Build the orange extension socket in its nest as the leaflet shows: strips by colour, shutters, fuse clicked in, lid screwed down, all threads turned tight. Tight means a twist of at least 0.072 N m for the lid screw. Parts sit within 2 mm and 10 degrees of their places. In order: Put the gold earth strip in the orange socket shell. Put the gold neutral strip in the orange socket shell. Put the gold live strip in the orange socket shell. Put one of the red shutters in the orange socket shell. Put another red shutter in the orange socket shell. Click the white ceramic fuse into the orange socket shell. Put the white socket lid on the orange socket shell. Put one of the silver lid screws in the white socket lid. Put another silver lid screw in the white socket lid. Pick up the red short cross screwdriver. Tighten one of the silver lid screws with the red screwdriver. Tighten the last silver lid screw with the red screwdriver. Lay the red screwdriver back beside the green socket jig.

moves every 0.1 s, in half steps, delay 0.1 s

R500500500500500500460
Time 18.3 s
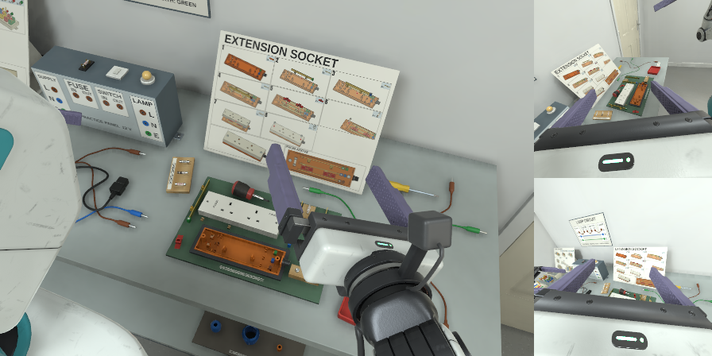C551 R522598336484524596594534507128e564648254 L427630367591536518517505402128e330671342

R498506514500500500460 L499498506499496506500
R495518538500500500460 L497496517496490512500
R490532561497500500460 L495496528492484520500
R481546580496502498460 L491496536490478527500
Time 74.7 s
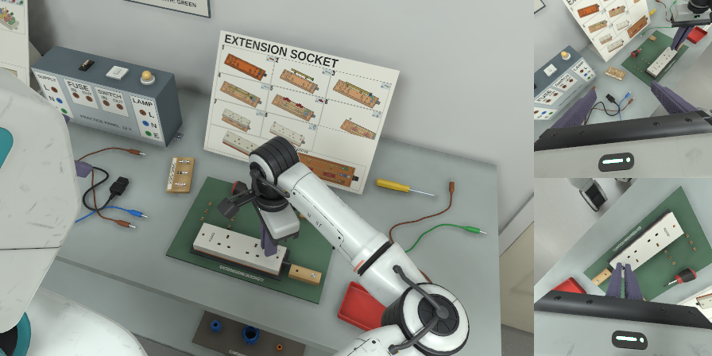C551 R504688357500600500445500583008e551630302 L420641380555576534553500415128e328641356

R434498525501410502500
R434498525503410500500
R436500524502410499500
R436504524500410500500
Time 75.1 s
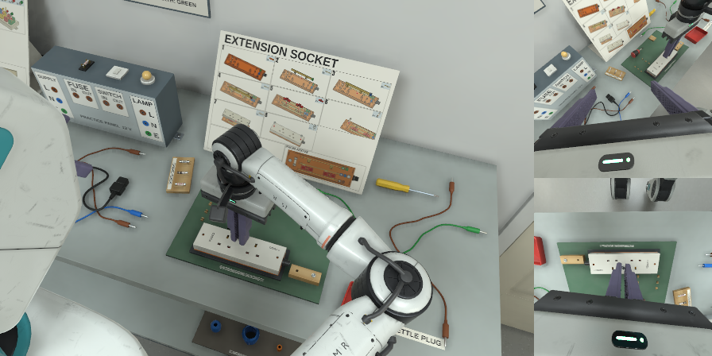C551 R489687362500600500404500529008e542629312 L420641380555576534553500415128e328641356

R434508525500410500500
R439512524501414502500
R451516518501432502500
R467520512501454502500
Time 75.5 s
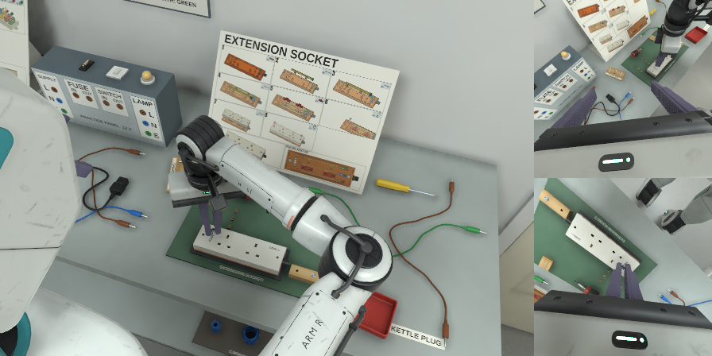C551 R476689367500600500406500465008e532630319 L420641380555576534553500415128e328641356

R483514507502476499500
hold
hold
hold
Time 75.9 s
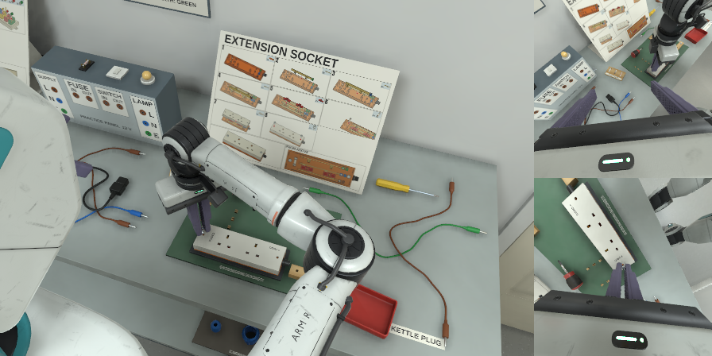C551 R472692368500600500413500450008e530631321 L420641380555576534553500415128e328641356

hold
R500508500
R500516500
R500516500
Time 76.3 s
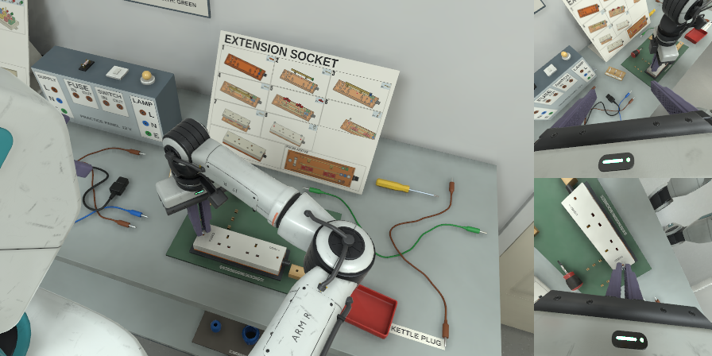C551 R473693368500600500413500451008e530632320 L420641380555576534553500415128e328641356

R498510501
R498510501
R500514500
hold
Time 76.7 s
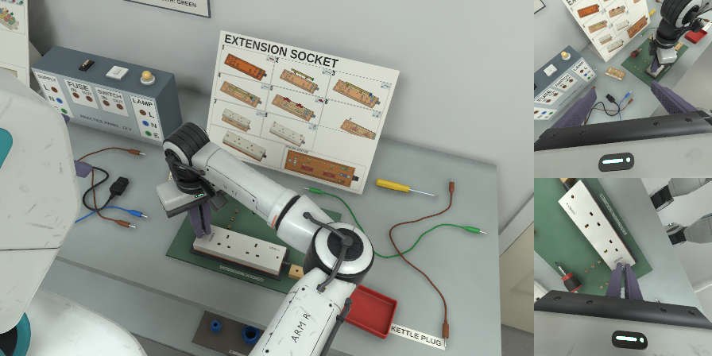C551 R472695368500600501413501451008e530632320 L420641380555576534553500415128e328641356

R500514500498500501500
hold
hold
R500506500
R500500500
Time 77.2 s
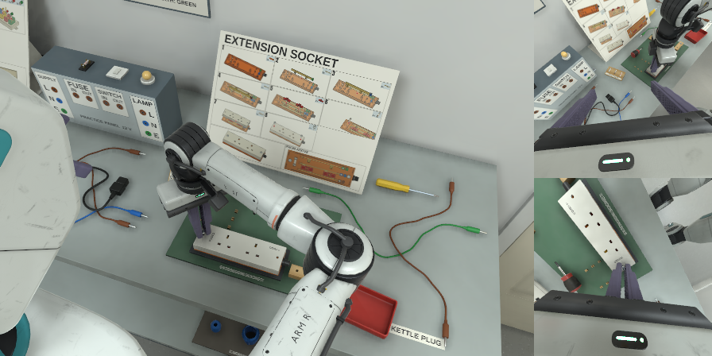C551 R472695368500600500413500451008e530632320 L420641380555576534553500415128e328641356

hold
R500504500
R500508500
R500514500
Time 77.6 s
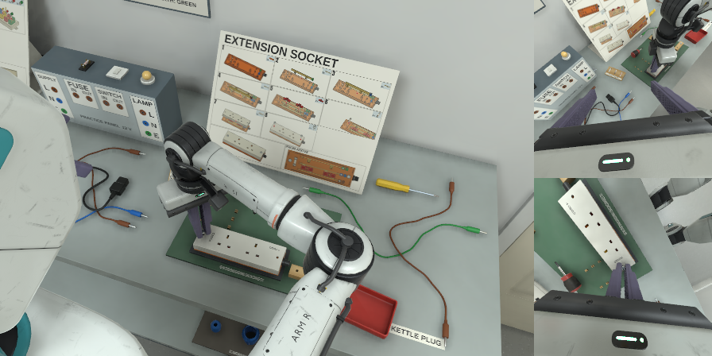C551 R472695368500600500413500451008e530632320 L420641380555576534553500415128e328641356

hold
R500514500
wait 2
R500508500
R500504503
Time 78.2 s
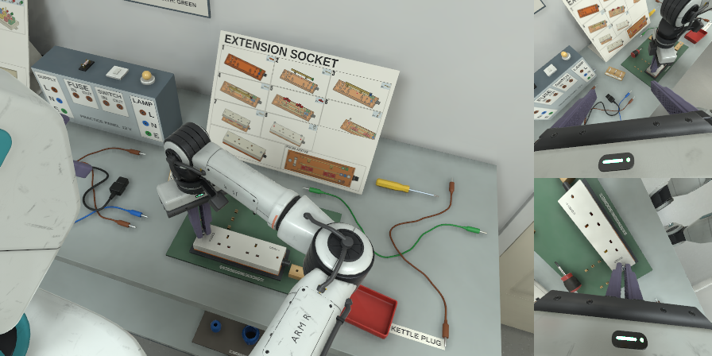C551 R472695368500600500413500451008e530632320 L420641380555576534553500415128e328641356

R498502501
hold
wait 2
R499502498
hold
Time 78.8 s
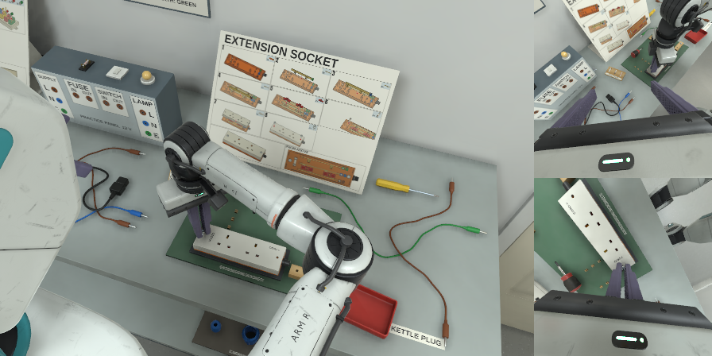C551 R472694369500600500413500451008e530632321 L420641380555576534553500415128e328641356

R502502499
hold
hold
R501502502
hold
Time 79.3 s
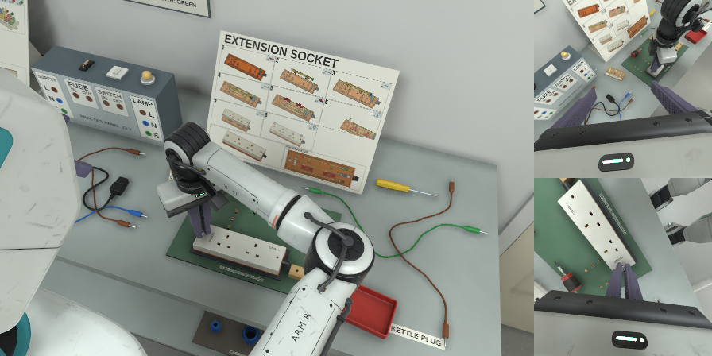C551 R472694368500600500413500451008e530632320 L420641380555576534553500415128e328641356

R501504502
R501508502
R500514500
hold
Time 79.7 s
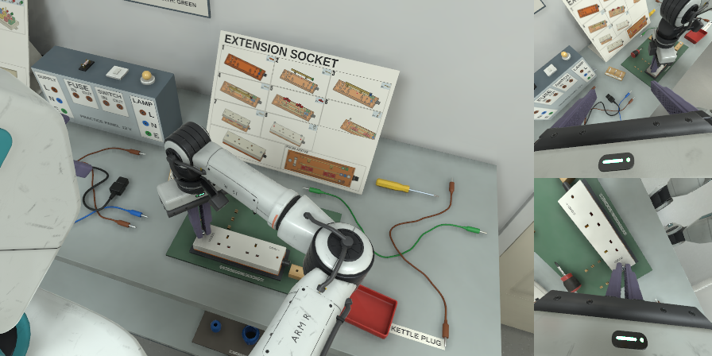C551 R473696368500600500413500451008e530633320 L420641380555576534553500415128e328641356

hold
R498506501500542500500
R498506501500586500500
R498506501501600502500
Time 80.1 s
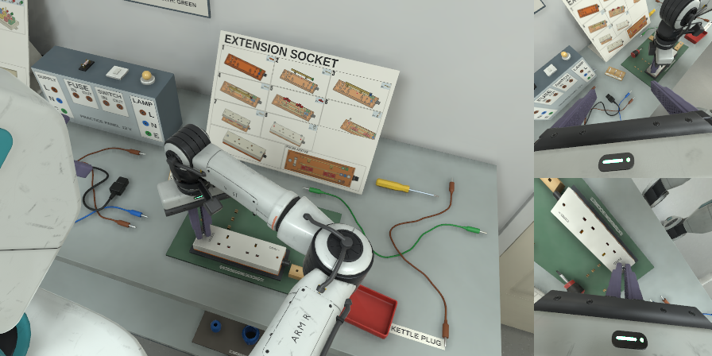C551 R473696368500600500402500480008e530633320 L420641380555576534553500415128e328641356

R498506501501602502500
R498506501500602500500
R498506501500602500500
R498506501500602500500
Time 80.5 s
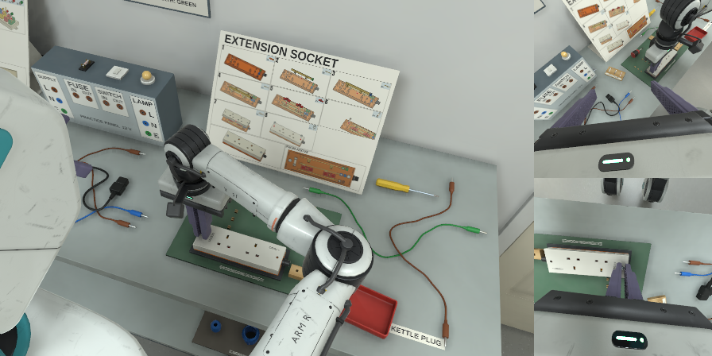C551 R473696368500600500416500554008e530634320 L420641380555576534553500415128e328641356

R498506501500602500500
R498506501501602502500
R498506501501602502500
R498506501500602500500
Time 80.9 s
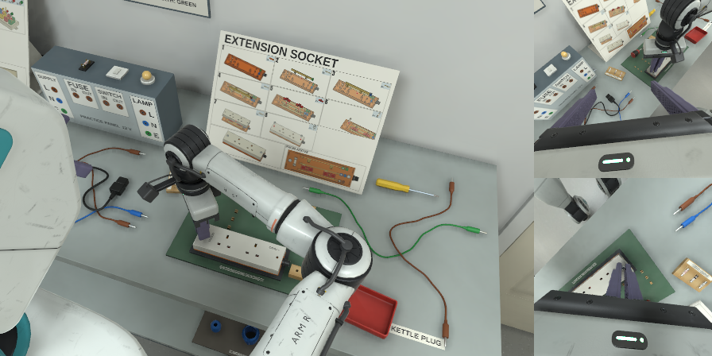C551 R473696368500600500477500597008e530635320 L420641380555576534553500415128e328641356

R498506501500602500500
R498506501500602500500
R498506501501602502500
R498506501501604502500
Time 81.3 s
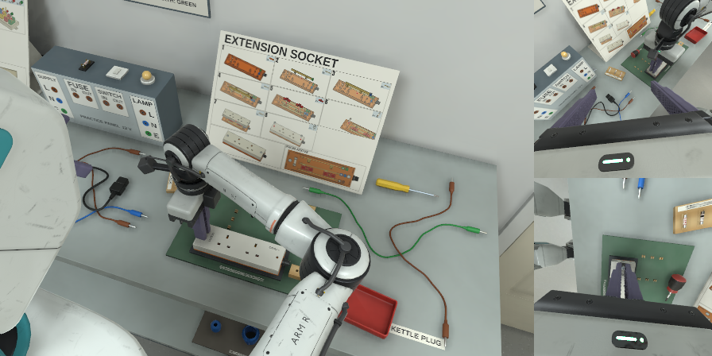C551 R473696368500600500551500586008e529637320 L420641380555576534553500415128e328641356

R498506501500604500500
R498506501500602500500
R498506501500602500500
R498506501500602500500
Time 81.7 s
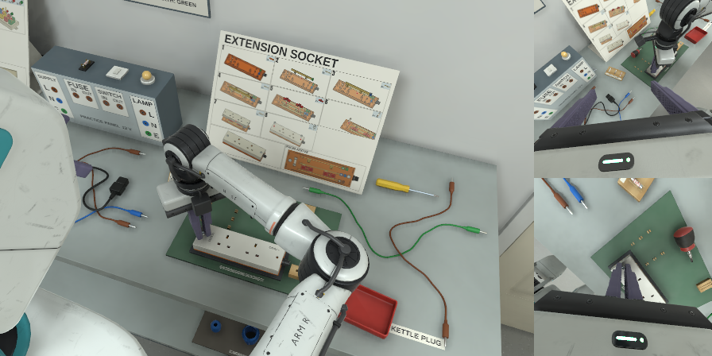C551 R472696368500600500597500526008e529638320 L420641380555576534553500415128e328641356

R498506501500602500500
R498506501500602500500
R498506501500602500500
R498506501500602500500
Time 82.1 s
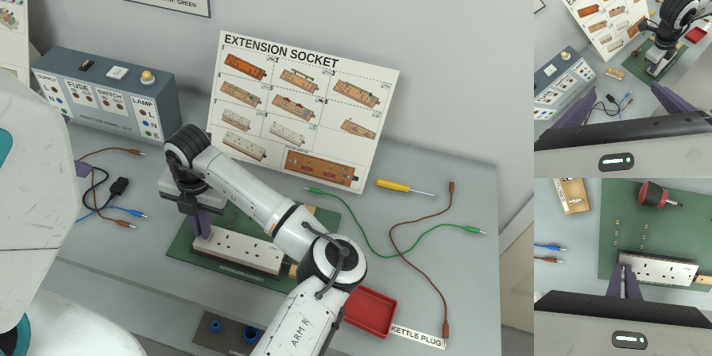C551 R472696368500600499587500451008e529640320 L420641380555576534553500415128e328641356

R498506501500602500500
R498506501500602500500
R498506501500602500500e503494500
R498506501500604500500
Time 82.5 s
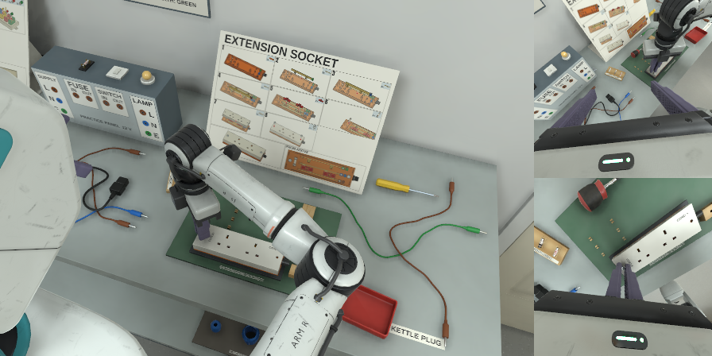C551 R472696368500600500529500404008e529640320 L420641380555576534553500415128e328641356

R500506500500596500500
R500506500500560500500
hold
hold
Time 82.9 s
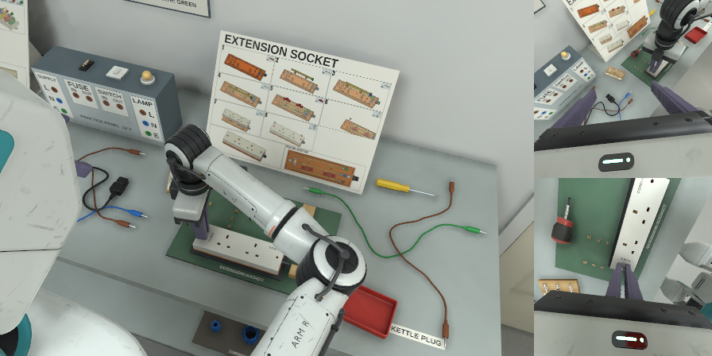C551 R472696368500600500484500401008e529641320 L420641380555576534553500415128e328641356

hold
R500500500
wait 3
R500500500500500500510
R500500500500500500508
hold
hold
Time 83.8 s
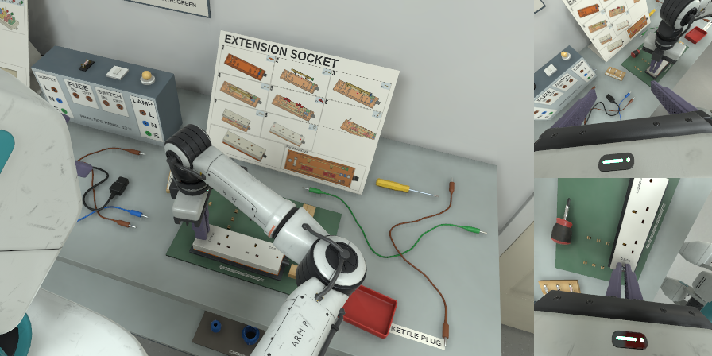C551 R472696368500600500484500401017e529641320 L420641380555576534553500415128e328641356

R500498500
R500486500
R504478499500492500500
R517478496500472500500
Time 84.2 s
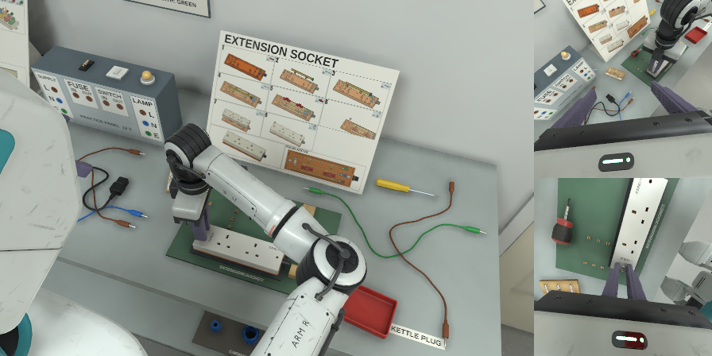C551 R472694368500600500484500401016e529640320 L420641380555576534553500415128e328641356

R530482491500446500500e526472489
R541486485500422500500e539464479
R550490481500408500500
R552492480500402500500
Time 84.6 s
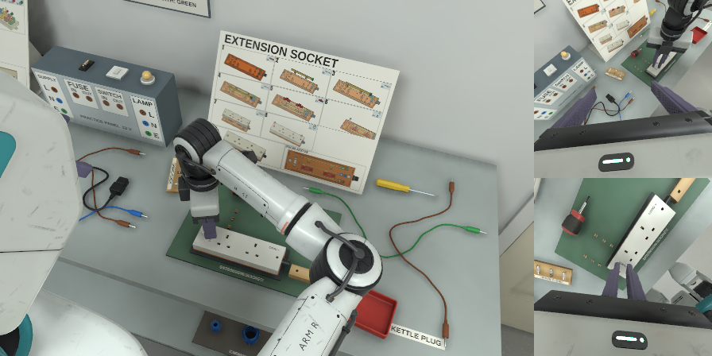C551 R480690366500600500530500405016e537634316 L420641380555576534553500415128e328641356

R552494480500400500500
R553496482500400500500
R553496482499402498500
R552496480499402498500
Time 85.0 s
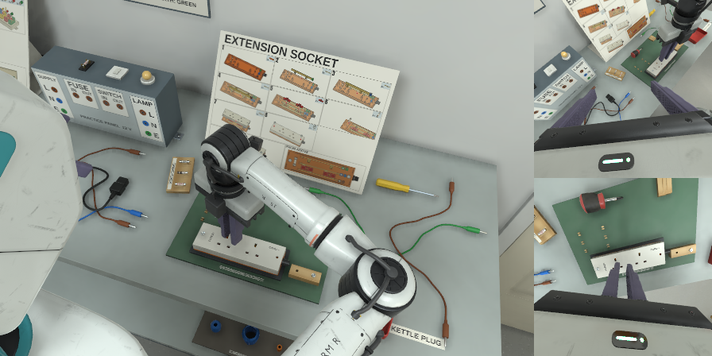C551 R492689362500600500587500452016e545633308 L420641380555576534553500415128e328641356

R552498480498400501500
R553500482498400501500
R553500482500400500500
R552500480500400500500
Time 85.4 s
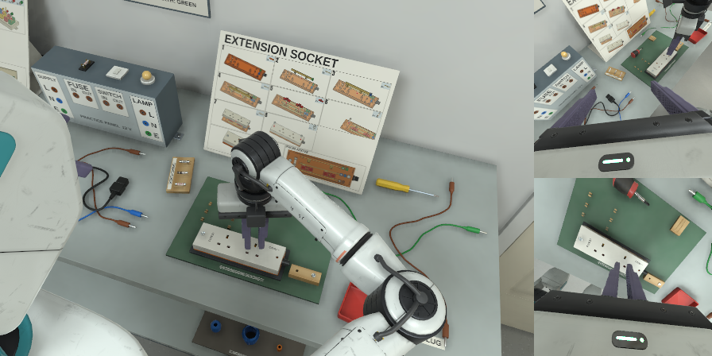C551 R503689357500600500597500525016e553633300 L420641380555576534553500415128e328641356

R552502480499402498500
R552502480499402498500
R553504482500400500500
R553504482500400500500
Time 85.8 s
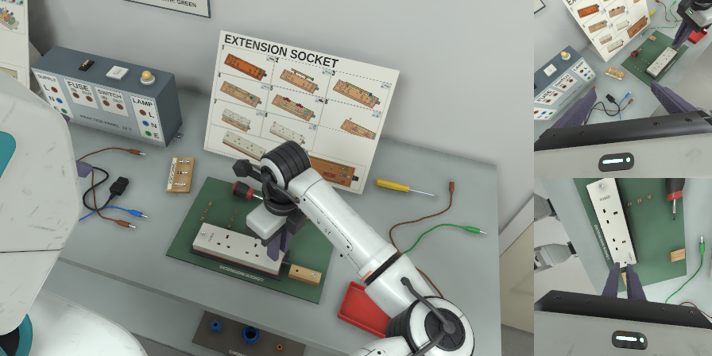C551 R515689353500600500554500584016e558633291 L420641380555576534553500415128e328641356

R554506479500400500500
R552510480499400498500e518494460
R549514482499410498500
R538518488500430500500
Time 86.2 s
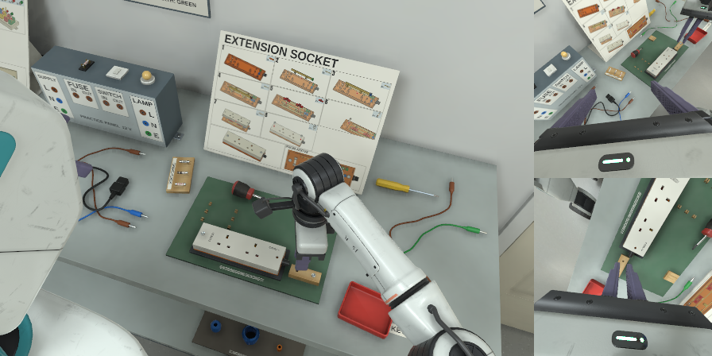C551 R526691349500600500481500598016e562632282 L420641380555576534553500415128e328641356

R524518493500454500500
R512510496500478500500
hold
hold
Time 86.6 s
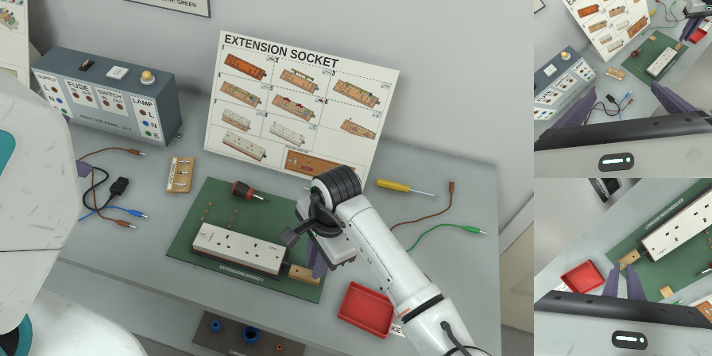C551 R531694347499600500454499589016e563633279 L420641380555576534553500415128e328641356

R500514500
R500528500499500498500
R500530500
R500522500
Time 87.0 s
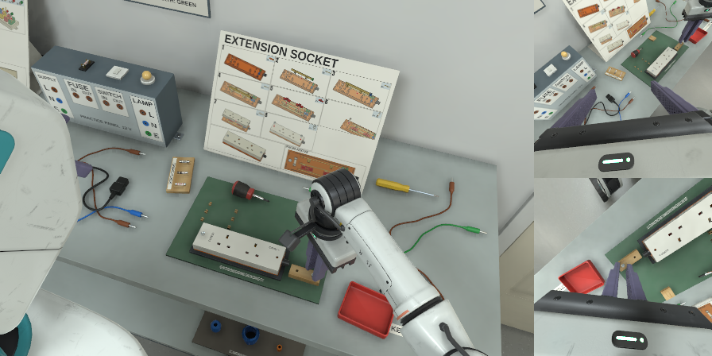C551 R531697347500600500454500589016e563635279 L420641380555576534553500415128e328641356

R500512500
hold
hold
R500500500500500500484
hold
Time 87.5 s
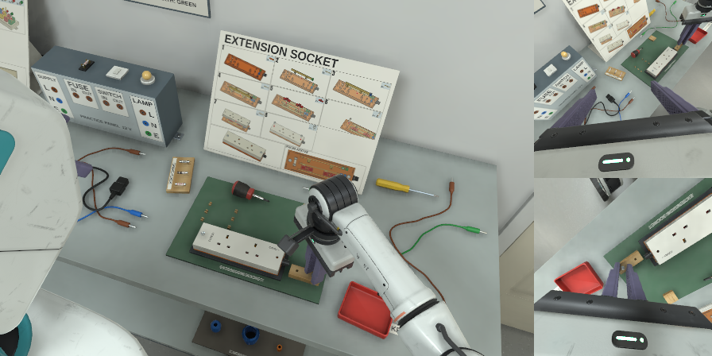C551 R531700347500600500454500589016e563636279 L420641380555576534553500415128e328641356

hold
hold
hold
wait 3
R500488500
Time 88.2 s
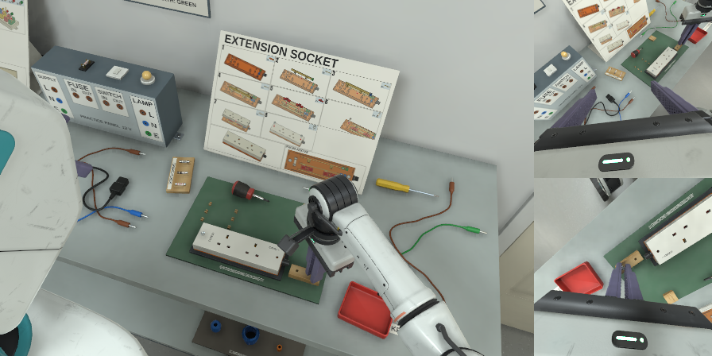C551 R531700347500600500454500589008e563636279 L420641380555576534553500415128e328641356

R500476500
R500468500
R494464502500494500500
R470460514500464500500
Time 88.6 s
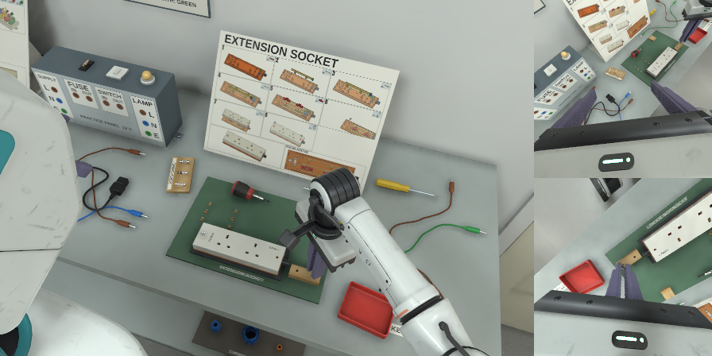C551 R531693347500600500453500588008e563633280 L420641380555576534553500415128e328641356

R445462527500432500500
R432478532500416500500
R430496533500416500500
R446516524500434500500
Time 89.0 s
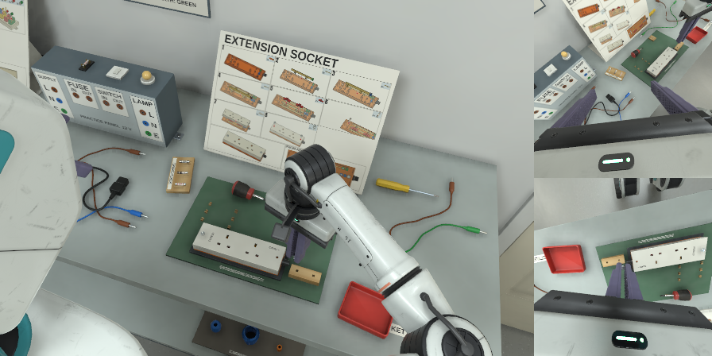C551 R517688354500600500412500548008e558632291 L420641380555576534553500415128e328641356

R466528514500458500500
R485520506501480502500
R495506503
hold
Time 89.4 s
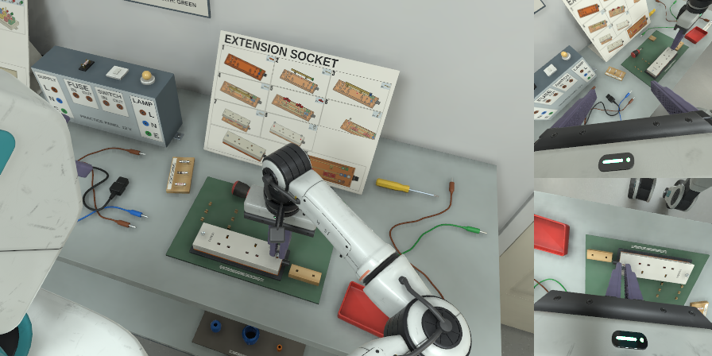C551 R512692356500600500404500529008e556634295 L420641380555576534553500415128e328641356

hold
hold
R500508500
R498514501
R498514501
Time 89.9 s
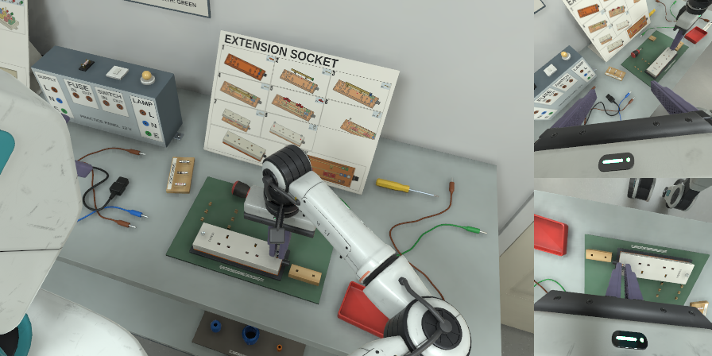C551 R512693356500600500404500529008e556634295 L420641380555576534553500415128e328641356

R500512500
R500512500
R500512500e500498500
R500514500
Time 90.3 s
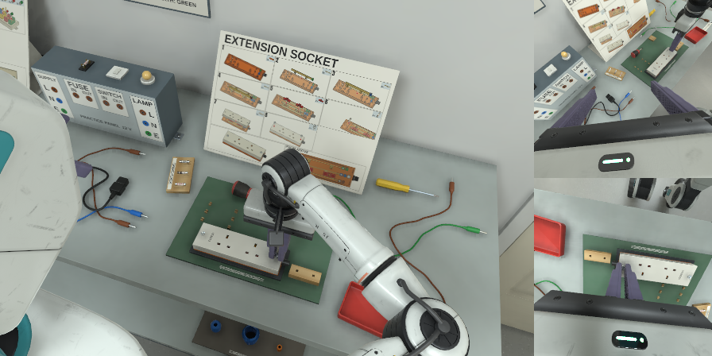C551 R512695356500600501404500530008e556635295 L420641380555576534553500415128e328641356

hold
hold
R500506500
R502500499
hold
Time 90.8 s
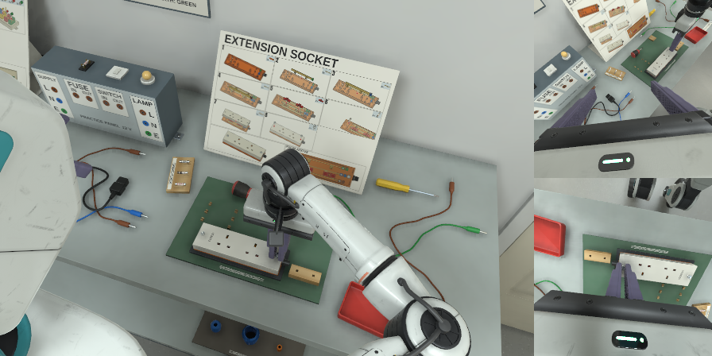C551 R512695356500600500404500529008e556634294 L420641380555576534553500415128e328641356

R500502500
R500508500
R500512500
R500514500
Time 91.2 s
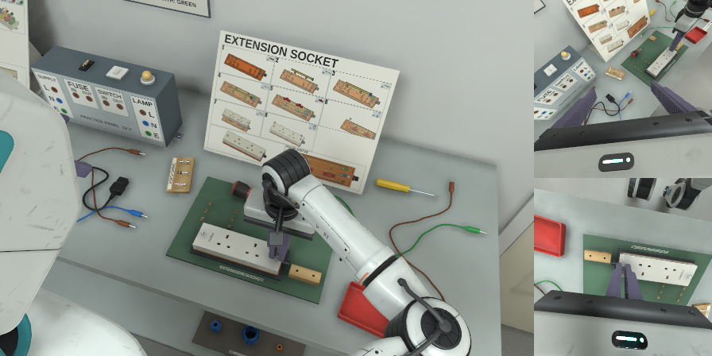C551 R512695356500600501404500530008e556634294 L419641380555576534553500415128e328641356

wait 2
R500508500
R501504502
R498502501
hold
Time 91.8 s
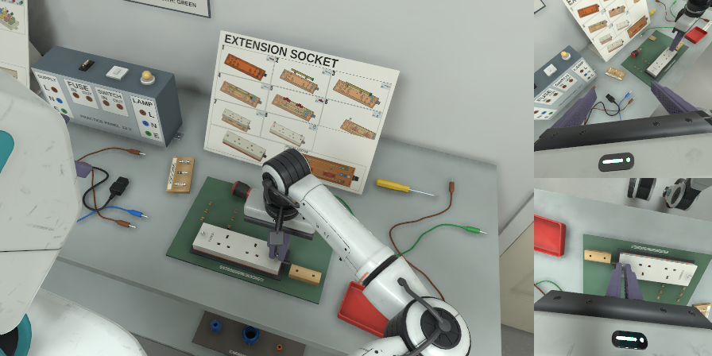C551 R512695356500600500404500530008e556634295 L420641380555576534553500415128e328641356

hold
hold
R499502498
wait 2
R502502499
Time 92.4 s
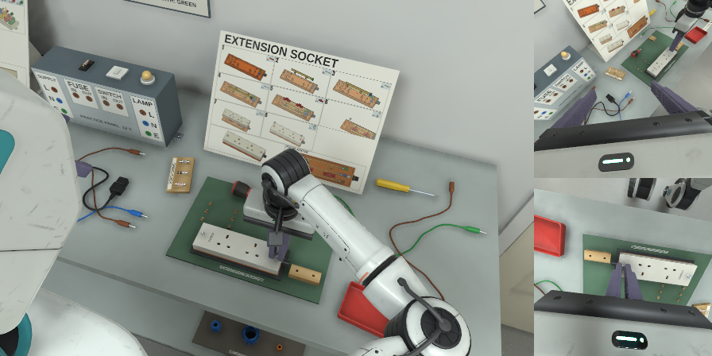C551 R512695356500600501404500530008e556634294 L420641380555576534553500415128e328641356

hold
R501502502
hold
R501504502
R501508502
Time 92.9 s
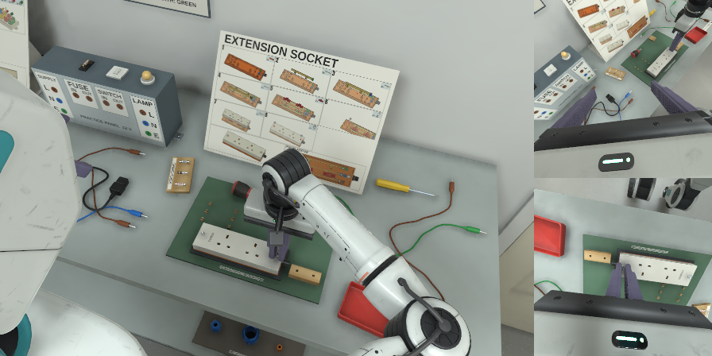C551 R512695356500600500404500529008e556634295 L420641380555576534553500415128e328641356

R500512500
R500514500
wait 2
R500506500
R500500500
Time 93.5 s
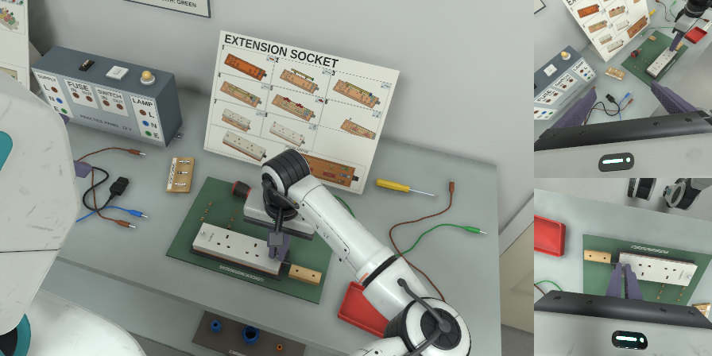C551 R512695356500600501404500530008e556634294 L419641380555576534553500415128e328641356

hold
R500502500
R500508500
R500512500
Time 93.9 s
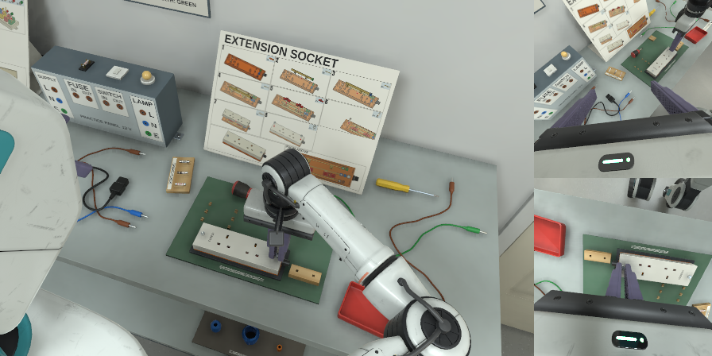C551 R512695356500600501404500530008e556634294 L420641380555576534553500415128e328641356

R500514500
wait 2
R501508502
R501504502
R500502503
